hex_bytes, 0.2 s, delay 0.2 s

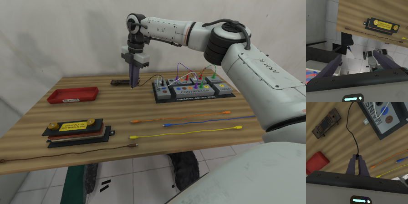R -103 304 488, -18 98 2, 77 15 -62, 12. L -449 152 60, 0 100 0, 88 0 48, 128. Base. Head -29 42. Camera 439, 0 66 75, 100 0 0

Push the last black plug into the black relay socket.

9CE8E579480B994728FF9800800800800800800000800800800800800
